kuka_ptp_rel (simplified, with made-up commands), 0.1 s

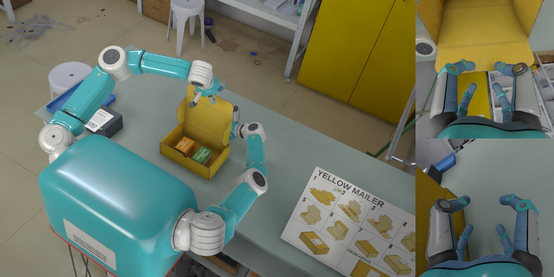R joints 70 16 -46 36 -62 59 -98, 633 17 852, 9 89 -44, 29 -45 -84, 70, tips 0 -41 123, 42 0 123, 0 42 123, -42 0 123. L joints 116 30 -75 81 -102 91 -152, 554 16 1105, 59 8 -80, -57 75 -34, 48, tips 0 31 123, 31 0 123, 0 -31 123, -30 0 123. Torso joints 365. Base. Camera -456 -499 2072, 61 30 -73, 53 -85 9

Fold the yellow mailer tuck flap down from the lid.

R: PTP_REL {A1 0.00, A2 0.00, A3 0.03, A4 -0.06, A5 0.03, A6 0.04, A7 -0.06}
R: GRIP(69.2)
L: PTP_REL {A1 -0.73, A2 -0.31, A3 -0.52, A4 0.10, A5 -0.65, A6 -0.69, A7 0.40}
L: GRIP(48.5)
